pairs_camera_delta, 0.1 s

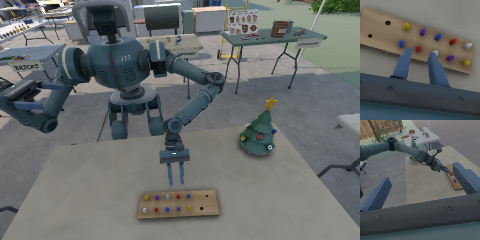R -436 -81 559, 100 8 5, -1 63 -77, 110. L -13 231 627, 9 99 -8, -99 8 -7, 30. Base. Camera 659, -4 -75 -66

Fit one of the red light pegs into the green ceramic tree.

R: position x=+0 y=+0 z=+0 | L: position x=+2 y=+26 z=+4 rotation rx=+0.4 ry=+0.5 rz=+0.0 grip=-7 | base forward=+0 left=+0 turn_left=+0.0
